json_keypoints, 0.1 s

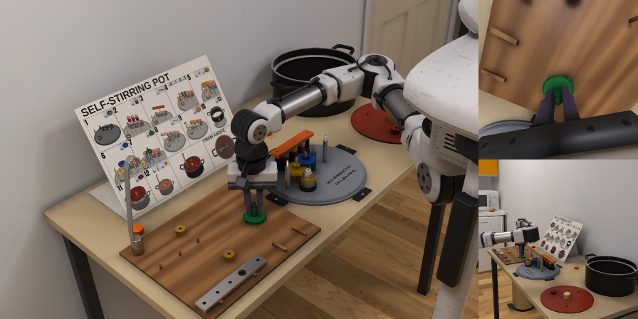R 600 204 38, -1 0 -100, 67 75 0, 15. Base. Camera -193 831 835, 67 -50 -54, -63 -78 -6
{"arm": {"points": [600.2, 203.8, 157.6, 588.0, 190.9, 37.7, 611.1, 216.9, 37.6]}, "base": [0.0, 0.0, 0.000]}

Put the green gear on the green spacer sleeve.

{"arm": {"points": [602.2, 192.9, 185.6, 592.2, 182.5, 65.7, 611.0, 203.6, 65.6]}, "base": [0.0, -0.1, 0.000]}
